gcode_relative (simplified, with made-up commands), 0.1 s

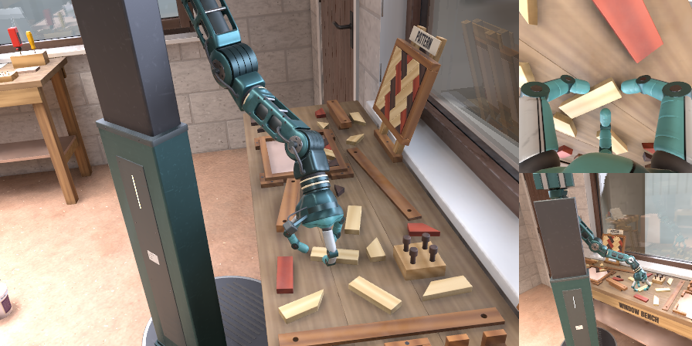R -40 -470 812, 0 0 -100, 55 84 0, 51, tips 0 -34 139, 29 17 139, -30 17 139. Base. Camera -709 -963 1479, 63 61 -48, 66 -75 -10

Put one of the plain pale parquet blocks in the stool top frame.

G91 G1 X0.3 Y0.0 Z-1.2 A0.0 B0.0 C0.0 S51.1
